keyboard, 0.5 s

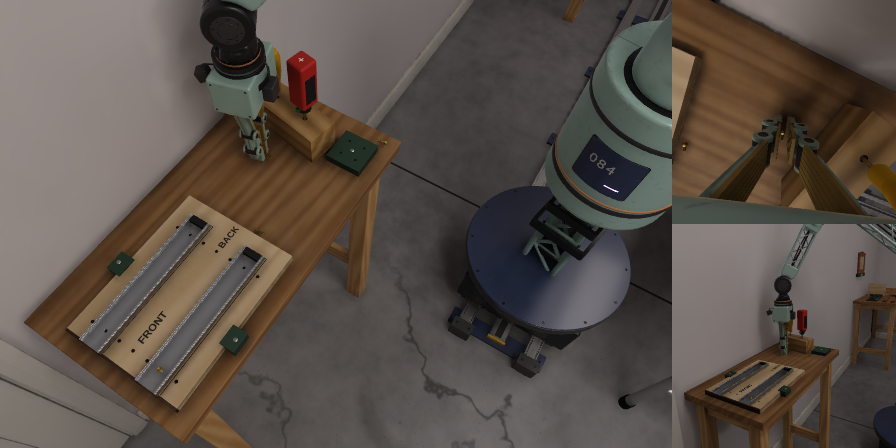R -163 884 688, 0 100 0, 28 0 96, 8. Base. Camera 907, 0 87 50, 100 0 0

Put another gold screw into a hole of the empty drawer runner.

> a1 r16 s2 x3
